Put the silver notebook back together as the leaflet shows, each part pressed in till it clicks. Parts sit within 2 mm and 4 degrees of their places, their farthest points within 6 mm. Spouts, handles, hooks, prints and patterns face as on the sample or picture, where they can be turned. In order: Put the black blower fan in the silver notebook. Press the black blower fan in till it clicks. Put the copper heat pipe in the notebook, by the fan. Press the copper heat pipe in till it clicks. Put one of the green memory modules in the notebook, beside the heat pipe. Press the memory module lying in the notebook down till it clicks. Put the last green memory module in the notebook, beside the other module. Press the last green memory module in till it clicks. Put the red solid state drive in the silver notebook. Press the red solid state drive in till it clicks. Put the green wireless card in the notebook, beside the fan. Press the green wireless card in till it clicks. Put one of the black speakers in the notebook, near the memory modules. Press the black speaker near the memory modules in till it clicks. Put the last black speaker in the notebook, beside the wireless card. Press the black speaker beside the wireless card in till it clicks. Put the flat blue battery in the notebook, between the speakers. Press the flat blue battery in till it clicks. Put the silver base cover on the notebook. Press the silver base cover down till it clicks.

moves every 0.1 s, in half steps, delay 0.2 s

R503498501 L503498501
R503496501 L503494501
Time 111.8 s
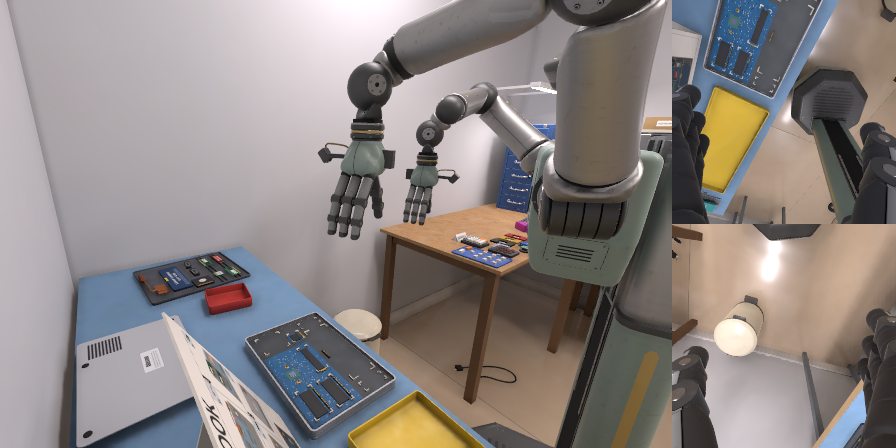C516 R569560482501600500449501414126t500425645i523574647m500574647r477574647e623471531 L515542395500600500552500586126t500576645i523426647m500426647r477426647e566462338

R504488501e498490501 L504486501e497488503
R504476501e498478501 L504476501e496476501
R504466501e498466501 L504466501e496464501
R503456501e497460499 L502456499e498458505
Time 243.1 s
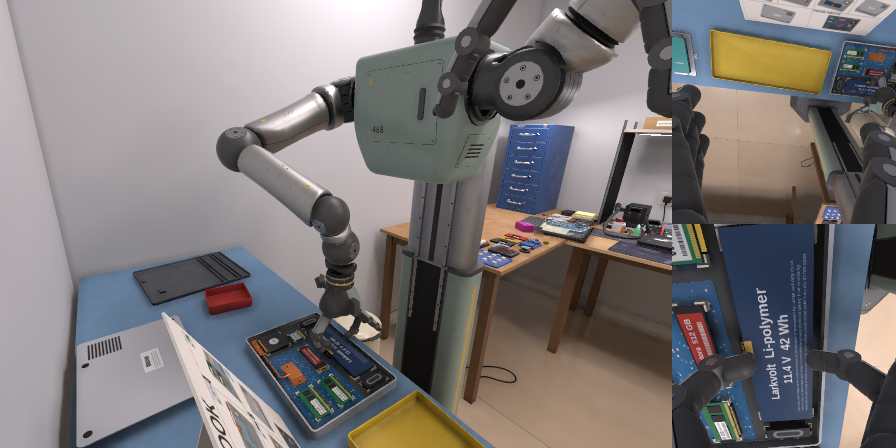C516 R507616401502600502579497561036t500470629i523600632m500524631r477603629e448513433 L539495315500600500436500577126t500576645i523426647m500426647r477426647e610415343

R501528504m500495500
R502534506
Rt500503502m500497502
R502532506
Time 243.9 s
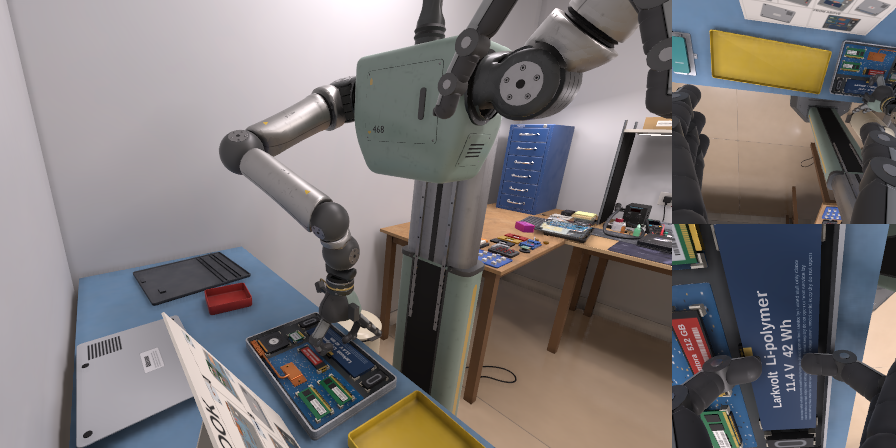C516 R507619401501600501579499561028t500474625i523600632m500520627r477603629e448515433 L540495315500600500436500577126t500576645i523426647m500426647r477426647e610415343

R502498506t500506501i500501499m500490498r500498501
R504466505t500514496i500499501m500477489r500495504
R503438503t500522490i500496504m500469479r500493506
R501438502t500521490i500494505m500475484r500493505e488458491
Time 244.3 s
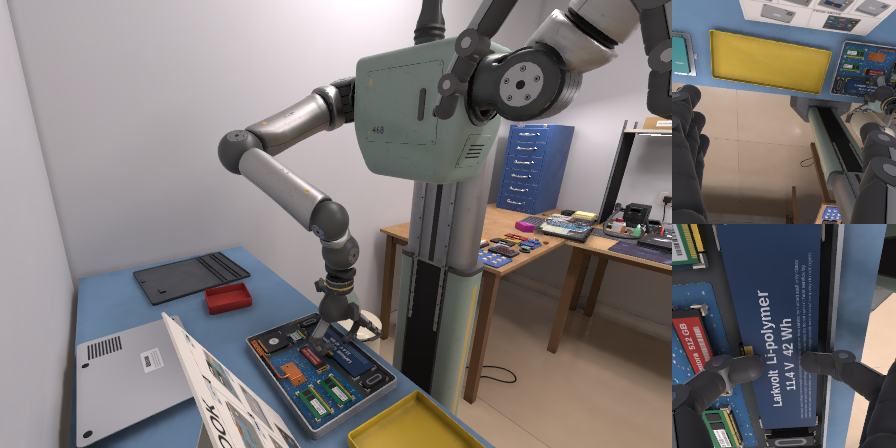C516 R507617401502600502579498561023t500477627i523599632m500517627r477601631e448515433 L539495314500600501436500577126t500576645i523426647m500426647r477426647e610415343

R501458502t500493506i500505495m500511512r500507494e495458485
R501478502t500495506i500507494m500508512e498472488
Rt500498505m500505510
Rt500504502m500499504
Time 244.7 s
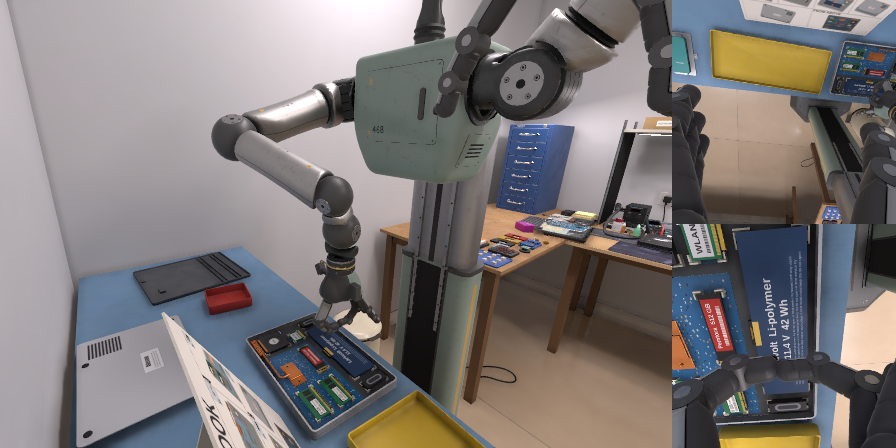C516 R507606401502600501579498561000t500486626i523597634m500504624r477595636e446507431 L540495315500600500437500577126t500576645i523426647m500426647r477426647e610415343

Rt500507501
Rm500497501r500501499
Rt500497507i500496503m500506507r500497502
Rt500477516i500487509m500528517r500489508
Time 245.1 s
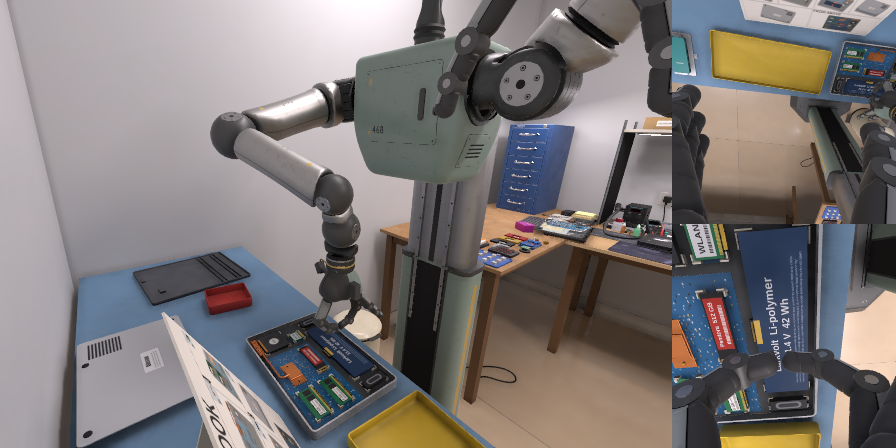C516 R507606401502600502579497561001t500488629i523603629m500506631r477602630e446505430 L539495315500600501436500577126t500576645i523426647m500426647r477426647e610415343

Rt500454518i500482512m500542518r500481512
Rt500444511i500476514m500557509r500478512
Rt500457503m500539502
Rt500474497m500524497
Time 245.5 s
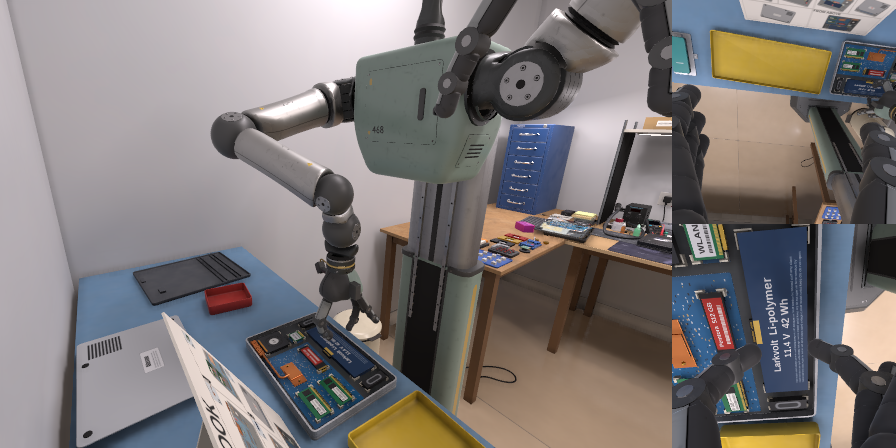C516 R507606401502600502579498561055t500463647i523589639m500536649r477585642e446505430 L540495315500600500437500577126t500576645i523426647m500426647r477426647e610415343

Rt500488497m500513497r500498500
Rt500493498
Rt500495499
Rt500496499 B501499499
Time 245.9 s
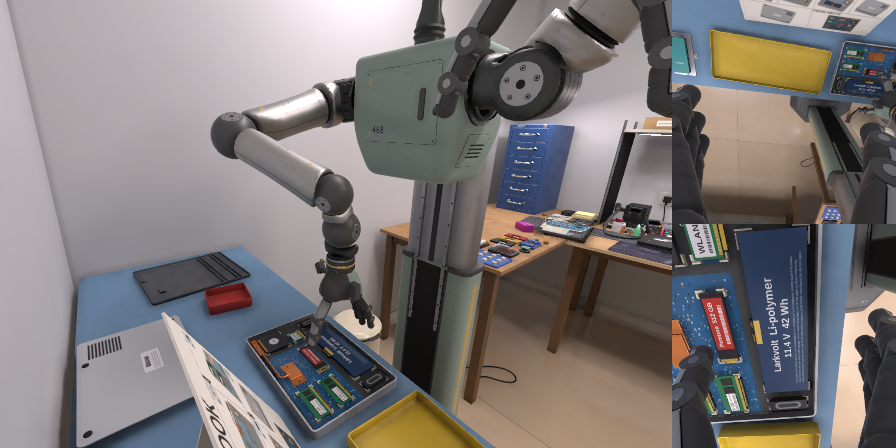C516 R507606401502600502579498561124t500428646i523575647m500570648r477574647e446505430 L539495315500600500436500577126t500576645i523426647m500426647r477426647e610415343

Rt500498499 B507491491
B515479480
B522468471
B525465468
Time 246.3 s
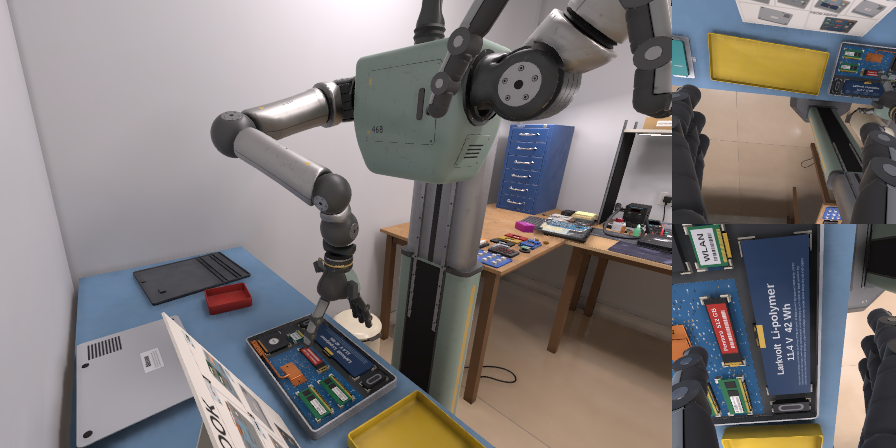C516 R504606402501600502580498560126t500424645i523574647m500573647r477574647e444505432 L536495315500600501438499578126t500576645i523426647m500426647r477426647e607415343

B522469472
B513482483
hold
hold
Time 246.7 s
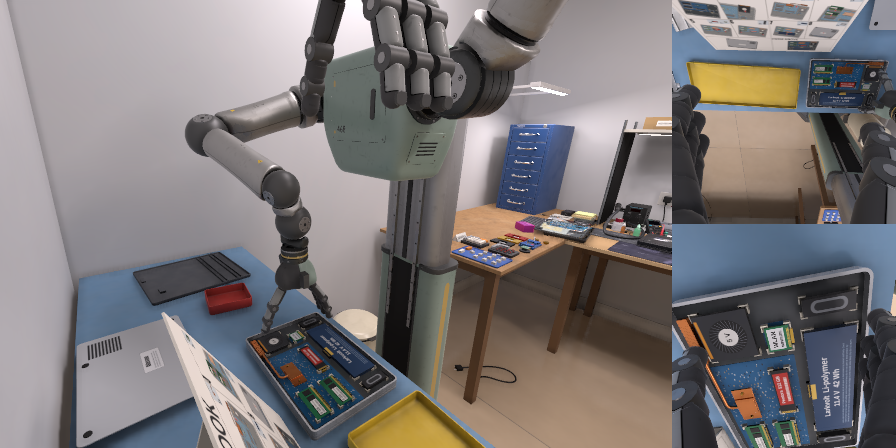C516 R480607413503600501585497553126t500424645i523574647m500573647r477574647e426505448 L502495325502600500445501584126t500576645i523426647m500426647r477426647e581414344

hold
hold
hold
hold
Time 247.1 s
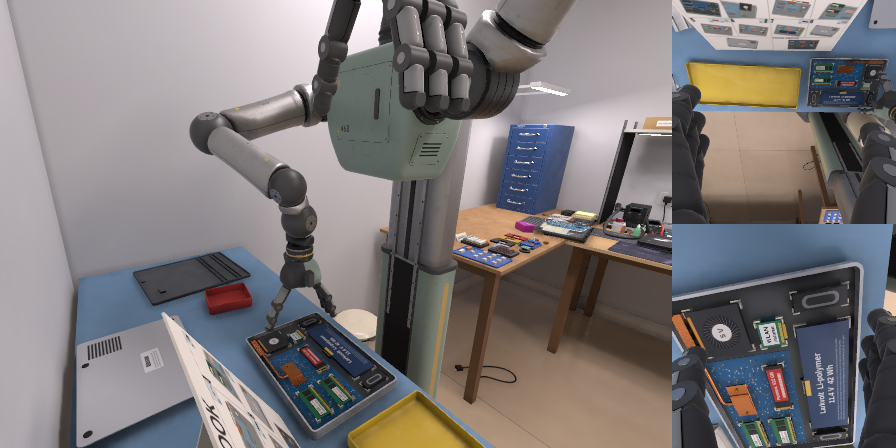C516 R485605412501600502585498553126t500424645i523574647m500573647r477574647e426505448 L509495323499600501445499584126t500576645i523426647m500426647r477426647e580415344

hold
hold
hold
hold
